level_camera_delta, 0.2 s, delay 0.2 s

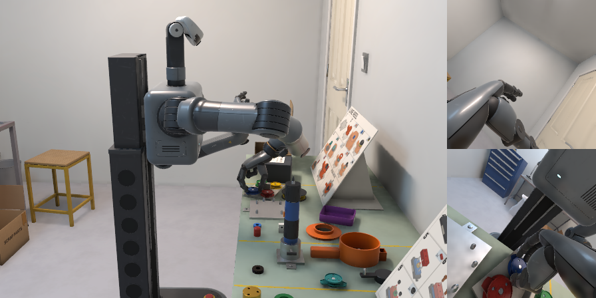R 101 555 1464, -1 100 0, -99 -1 12, 32, tips 17 21 124, 26 69 124, 6 70 125, -14 43 56. L 131 335 1981, 74 -3 67, 64 31 -70, 96, tips 17 13 122, 29 -106 123, 6 -107 125, -18 -107 121. Base. Camera 582, 0 27 96, 100 0 0

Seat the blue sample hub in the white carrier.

R500500500500500500508t500496500i500504500m500505500r500500500 L500500500 B500500500
